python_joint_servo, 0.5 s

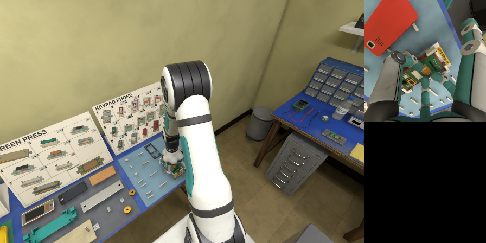R joints 20 35 122 0 25 -112, 459 -140 24, -2 1 -100, -3 100 1, 24, tips 0 -20 133, 101 -33 138, 12 16 133, -12 16 133, -107 -35 134. Torso joints 740. Base. Camera 9 136 849, 58 -43 -69, -60 -80 0
arm.servo_j([0.340, 0.608, 2.130, 0.005, 0.429, -1.946])
arm.gripper.move(0.024)
arm.move_thumb(0.000, -0.020, 0.133)
arm.move_index(0.101, -0.033, 0.138)
arm.move_middle(0.012, 0.016, 0.133)
arm.move_ring(-0.012, 0.016, 0.133)
arm.move_little(-0.107, -0.035, 0.134)
torso.move(0.740)
base.move(0.000, 0.000, 0.000)

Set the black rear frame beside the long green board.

arm.servo_j([0.340, 0.533, 2.143, 0.004, 0.491, -1.945])
arm.gripper.move(0.029)
arm.move_thumb(0.000, -0.022, 0.133)
arm.move_index(0.112, -0.036, 0.130)
arm.move_middle(0.014, 0.018, 0.133)
arm.move_ring(-0.013, 0.018, 0.133)
arm.move_little(-0.113, -0.037, 0.128)
